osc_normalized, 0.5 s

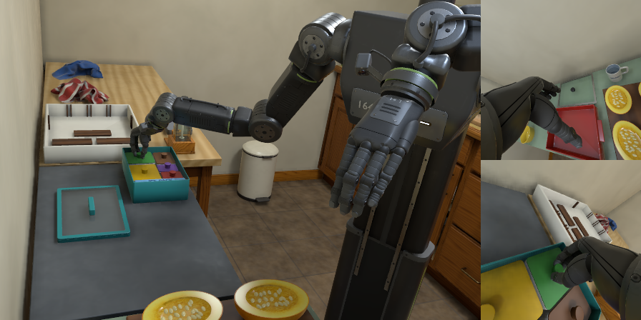R 148 -730 926, 0 0 -100, -3 -100 0, 10, tips 13 27 105, 20 50 106, 4 49 106, -8 36 47, -18 35 43. L 528 99 1276, 0 0 -100, -100 0 0, 81, tips 13 10 103, 18 -89 104, 3 -90 105, -11 -90 102, -24 -88 86. Base. Camera 1021 268 1511, -75 -53 -40, -61 78 12

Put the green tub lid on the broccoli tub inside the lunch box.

[-0.004, 0.000, -0.025, 0.000, 0.000, 0.000, 0.63, -0.003, -0.102, 0.026, 0.009, 0.058, 0.013, -0.005, 0.060, 0.022, 0.000, 0.000, 0.000, 0.000, 0.000, 0.000, 0.000, 0.002, 0.000, 0.000, 0.000, 0.000, -1.00, 0.000, 0.000, 0.000, 0.000, 0.000, 0.000, 0.000, 0.000, 0.000, 0.000, 0.000, 0.000, 0.000, 0.000, 0.000, 0.000, 0.000, 0.000]
